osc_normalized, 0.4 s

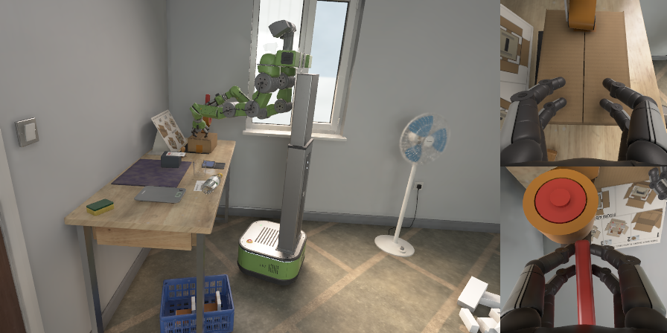R 705 -239 314, 81 25 -54, -23 97 11, 15, tips 19 -17 147, 18 15 145, -18 16 146, -18 -16 146. L 653 -54 135, 16 -55 -82, -96 -28 -1, 54, tips 18 36 147, 18 -35 146, -18 -35 147, -18 35 146. Base. Camera -448 1866 657, 32 -89 -33, -93 -36 6

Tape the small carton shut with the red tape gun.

[-0.069, 0.252, 0.010, -0.131, -0.038, -0.005, 0.99, 0.000, 0.000, 0.000, 0.000, 0.000, 0.000, 0.000, 0.000, 0.000, 0.000, 0.000, 0.000, -0.001, 0.002, 0.001, 0.000, 0.000, 0.000, 0.13, 0.000, 0.000, 0.000, 0.000, 0.000, 0.000, 0.000, 0.000, 0.000, 0.000, 0.000, 0.000, 0.000, 0.000, 0.000]
